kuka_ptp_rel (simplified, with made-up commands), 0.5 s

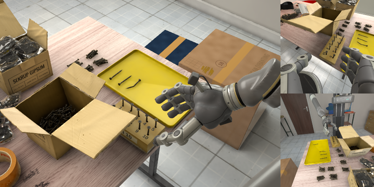R joints 93 84 43 125 -9 3 -18, 464 -93 856, 56 52 -64, 64 -76 -5, 95, tips 0 -63 176, 30 56 178, 0 56 178, -30 56 178. Torso joints 912. Camera 107 292 1487, 54 -44 -72, -61 -79 4

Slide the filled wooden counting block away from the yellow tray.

PTP_REL {A1 -0.84, A2 5.82, A3 -2.09, A4 7.05, A5 6.71, A6 -29.66, A7 10.14}
GRIP(77.5)
SET_thumb({thumb_x 0.0, thumb_y 8.9, thumb_z 0.2})
SET_index({index_x 0.0, index_y -4.6, index_z 0.0})
SET_middle({middle_x 0.0, middle_y -4.1, middle_z 0.0})
SET_ring({ring_x 0.0, ring_y -5.1, ring_z -0.1})
